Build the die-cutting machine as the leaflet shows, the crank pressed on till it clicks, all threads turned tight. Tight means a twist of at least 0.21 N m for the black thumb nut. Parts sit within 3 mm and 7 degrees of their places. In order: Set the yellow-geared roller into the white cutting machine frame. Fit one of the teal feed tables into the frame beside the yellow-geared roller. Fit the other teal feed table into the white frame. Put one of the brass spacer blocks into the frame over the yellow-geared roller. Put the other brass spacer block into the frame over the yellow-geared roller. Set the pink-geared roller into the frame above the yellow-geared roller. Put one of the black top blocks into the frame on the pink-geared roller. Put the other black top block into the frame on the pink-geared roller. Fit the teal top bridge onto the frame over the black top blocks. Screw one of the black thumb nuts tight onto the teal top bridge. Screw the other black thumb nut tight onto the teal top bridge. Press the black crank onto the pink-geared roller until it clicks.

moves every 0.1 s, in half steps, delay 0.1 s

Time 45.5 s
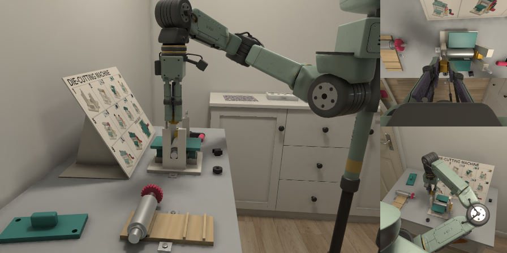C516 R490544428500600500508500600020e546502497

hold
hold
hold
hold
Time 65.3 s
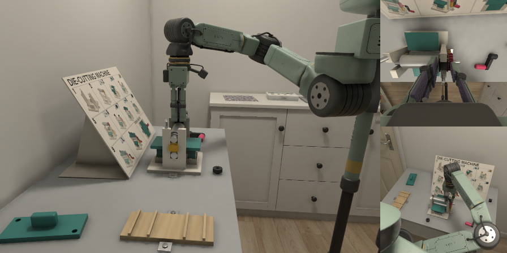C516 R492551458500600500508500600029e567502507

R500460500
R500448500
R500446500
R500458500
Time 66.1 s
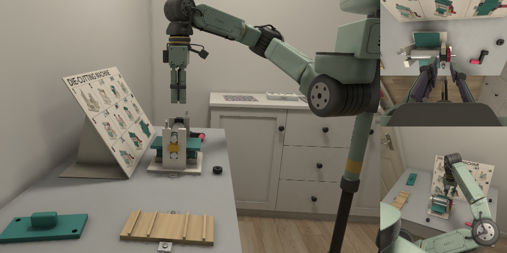C516 R492537458500600500508500600029e566495505

hold
hold
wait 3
R500502500
hold
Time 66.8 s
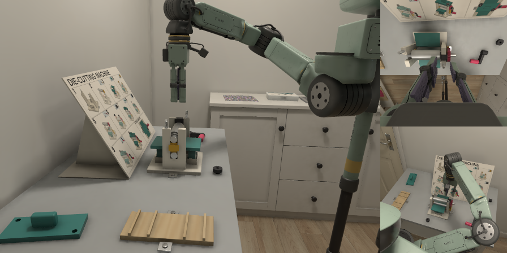C516 R492536458500600500508500600030e566495505

hold
hold
B504498500
B515493500
B529488500
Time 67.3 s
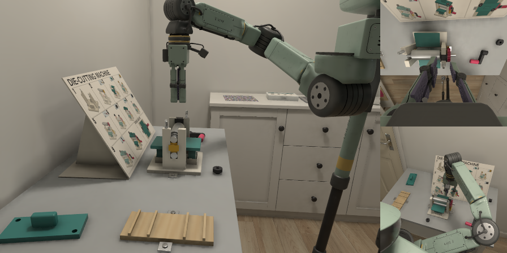C516 R491536458500600500508500600029e564495506

R496504504500500500500 B537485500
B534486499
B522491499
hold
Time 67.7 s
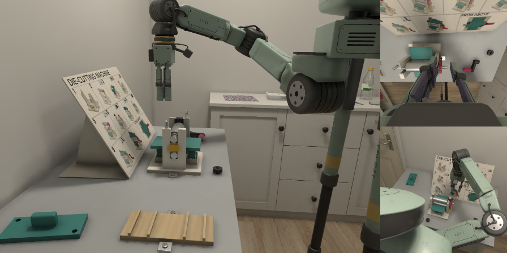C516 R478537468500600500508500600029e552495515

hold
hold
hold
hold
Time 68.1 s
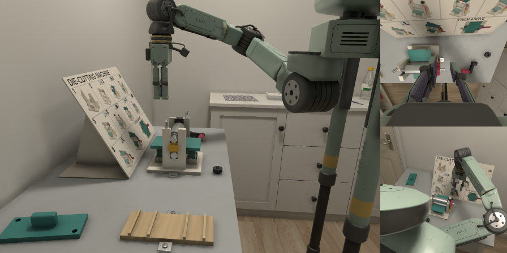C516 R478536468500600500508500600029e553495515

hold
R505502510500514500507
R512506522501532499500
R517510534503548497500
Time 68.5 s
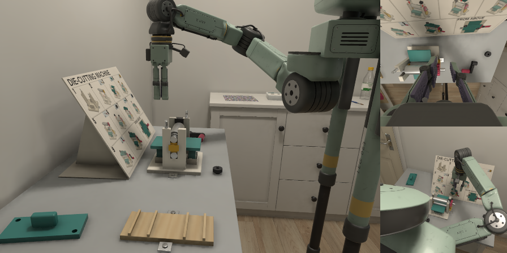C516 R479537469500600500516500599033e555495515

R521512543503560497500
R522514547503566497500
R521514548503568497500
R518514549503570497500
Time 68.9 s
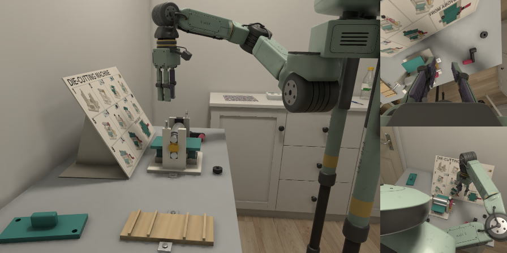C516 R483540479503600502558497581036e563492517

R514514547503570497500e525508509
R510516549503570497500e516514509
R506516551501570496500e516500503
R503514551503568497500
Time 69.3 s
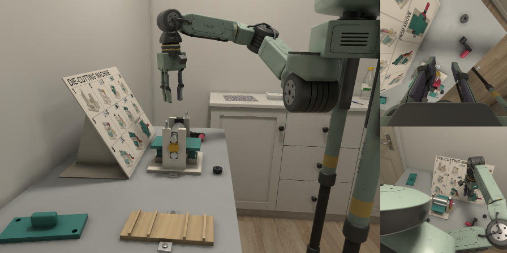C516 R486543490506600501591494540036e568493518

R498514550503568497500
R493514550503570497500e499518507
R487514550501570496500e492526509
R481516551498570496500
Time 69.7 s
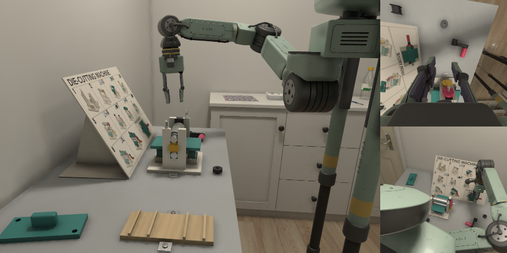C516 R485546501509600498599491487036e568495519

R476514548497568497500
R466514550499568499500
R458514553499568499500
R450514552497568497500
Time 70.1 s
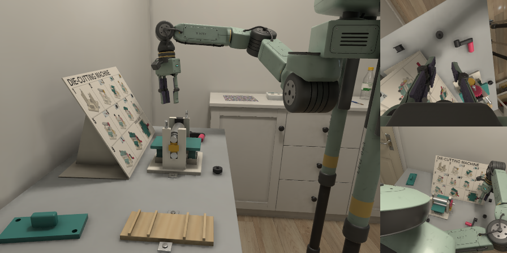C516 R479549512508599491578488439036e563496518

R442514553497568497500
R436514553499568499500
R435514552499570499500
R443516543499568499500
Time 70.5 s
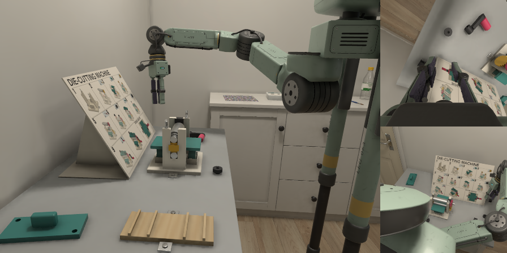C516 R466552524504599485536484408036e550500516

R451520537499566499500
R455534532500554500500
R457548526500540500500
R468562514500522500500
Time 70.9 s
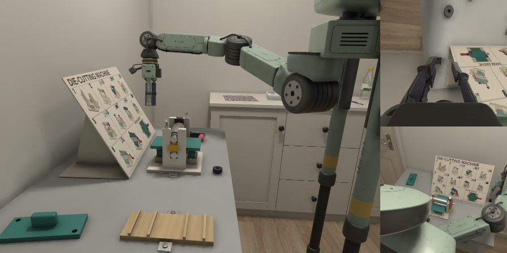C516 R455560533498598482489482402036e541506513

R479566503
R490552496
R497534495
R500518497
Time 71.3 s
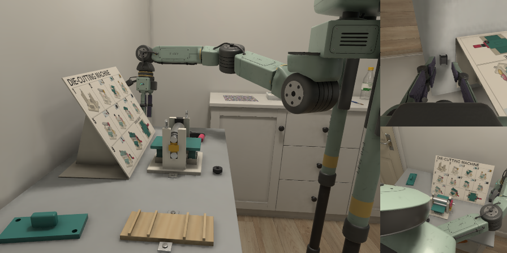C516 R452571533498598482486482403036e539511514

R501510499
R500504500
hold
hold
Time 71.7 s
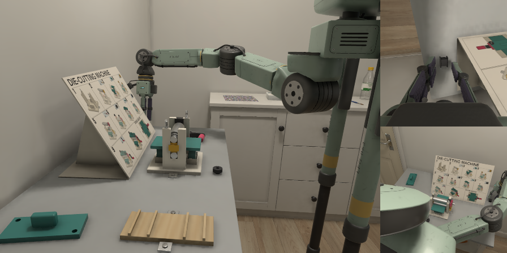C516 R452573533497598482486482403037e539512514

R498516496
R498532493500500500475
R497532495
R498520496
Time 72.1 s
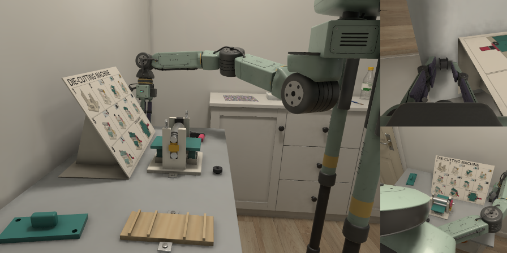C516 R452578532498598482486482403029e539514515

hold
R500504500
hold
hold
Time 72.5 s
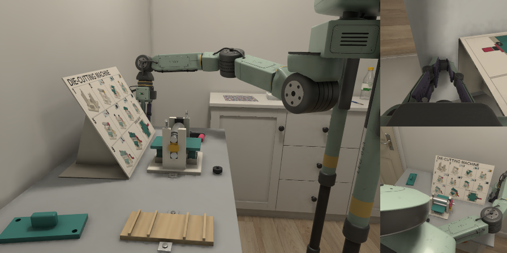C516 R452579532497598482486482403021e539515515

hold
hold
hold
R500480500
R500454500
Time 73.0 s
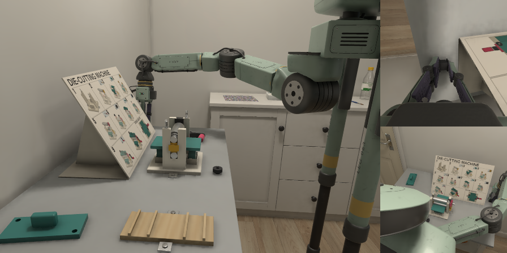C516 R452578532498598482486482403021e539514515

R500424500
R501404499
R508398491
R519404482500496500500
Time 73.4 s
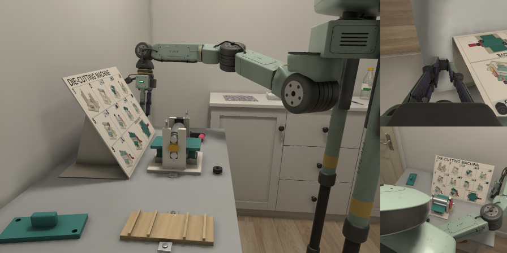C516 R452561531497598483486482403021e539505512

R535426470500478500500
R552448458499458499500
R565472446499446499500e557466514
R576484436499442499500
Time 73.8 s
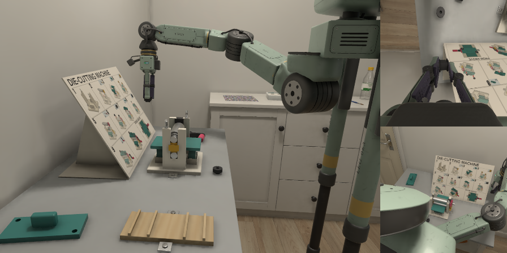C516 R462545522501599483513483402021e550496514

R584490430499440499500
R585492429497438497500
R583494429497440497500
R581492431499442499500
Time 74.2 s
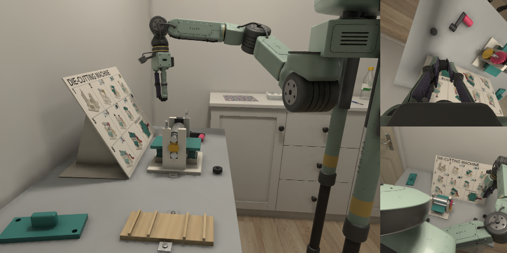C516 R479543508508599485550483415021e565492517

R581492428499440499500
R581492425499436499500
R571490424497434497500
R562490422497432497500
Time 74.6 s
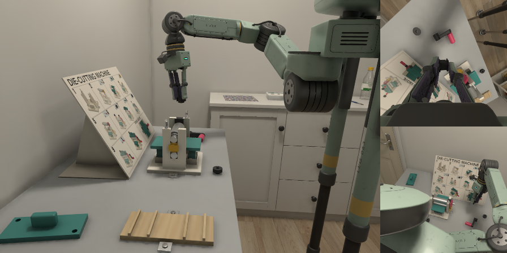C516 R498541490515599492586483452021e575491518

R551490419500430497500
R538490421499430499500e483500498
R526490421497430497500
R514492421499430499500
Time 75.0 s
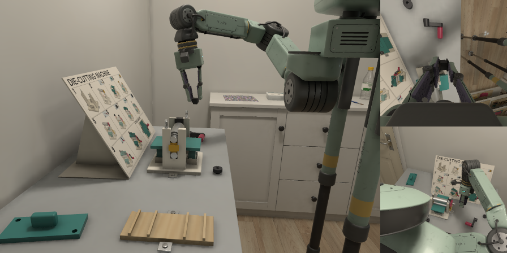C516 R506539475518598500598482495021e573491518

R503492422499428499500
R493490424499430499500
R482488424499432499500
R472490426500432500500e415496469
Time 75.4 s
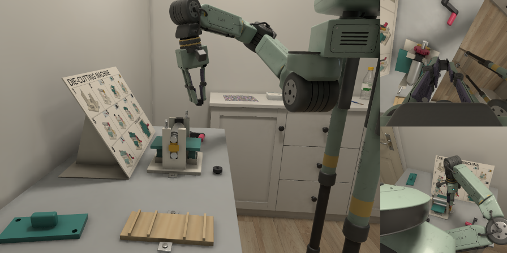C516 R506537458516598509587482546021e556492515

R466490427500432500500
R462490428500432500500
R461490427497430500500
R464494433499432501500
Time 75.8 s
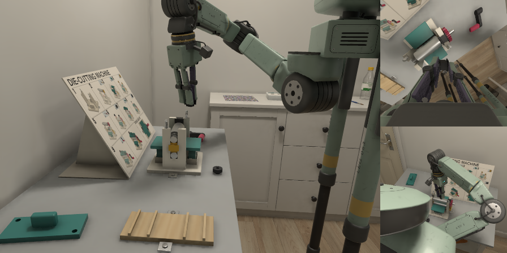C516 R498534442510598516551481584021e537493506

R470500444500434500500
R476510457500442500500e466498472
R481530467499466501500e489482479
R486546471e488492484
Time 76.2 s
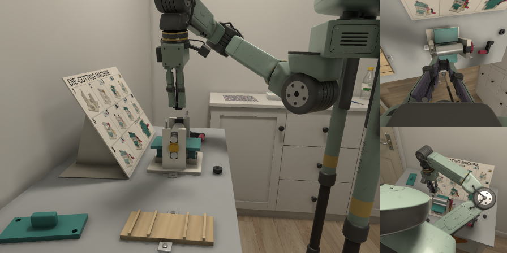C516 R492536431502598519509481598021e528492499

R492544482
R497532495
R500518500
R501510501
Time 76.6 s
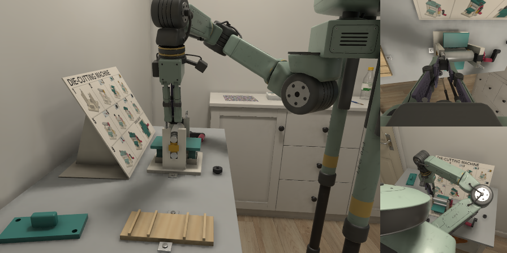C516 R490544427502598518507482598021e526494498

hold
hold
hold
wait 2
R500506500
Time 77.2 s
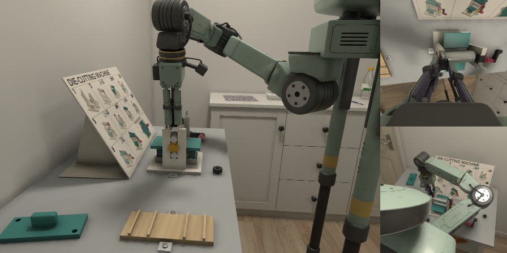C516 R490545427501598518507482598021e526494498

R500512500
R500516500
R500518500
R500518500
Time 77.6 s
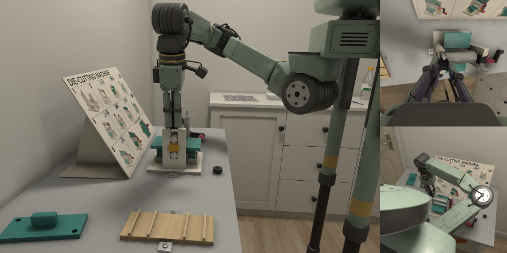C516 R490548428502598518507482598021e525496499

R500520500
R500516500
R500510500
hold
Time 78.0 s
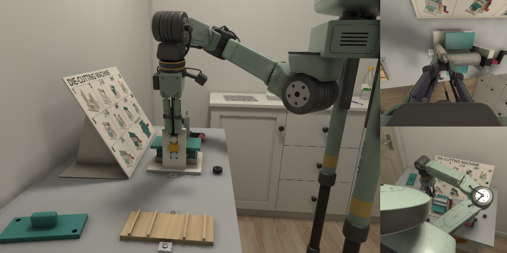C516 R490551428502598518507482598021e525497499

hold
R500502500500500500510
R500502500500500500508
hold
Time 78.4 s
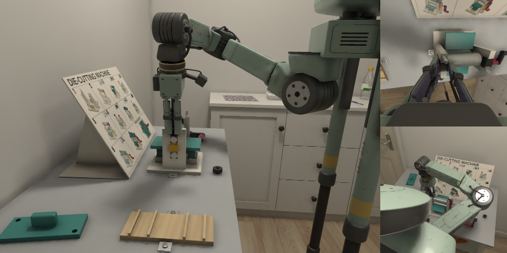C516 R490552428501598518507482598024e525497499

hold
R500496500
R500478497
R500460494500502500500
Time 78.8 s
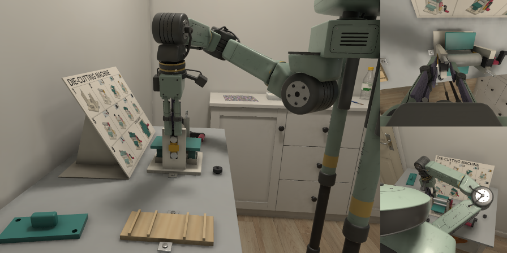C516 R490551427502598518507482598029e525497499

R501464484500516500500
R503480473499532501500
R502498462499550501500
R502510450497564503500
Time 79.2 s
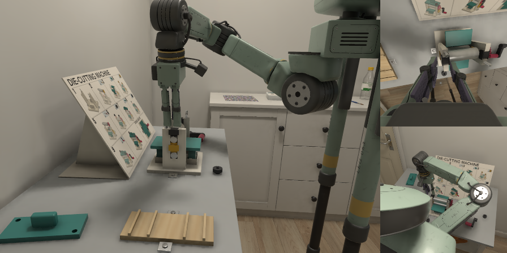C516 R491545423504598517524483595029e523491494

R503518446496568504500e472502472
R503518446496568504500e467516473
R500520443495570503500e463528475
R497518444496570502515e470516473
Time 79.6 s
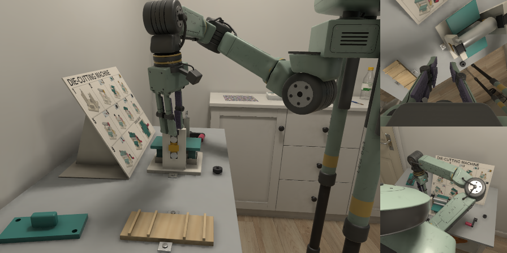C516 R491549409509599510574486566029e516493488

R490518445497570503500e472514472
R483518447496568504500e472520475
R473518446496568504500e474512472
R465518447496570504500e474514469
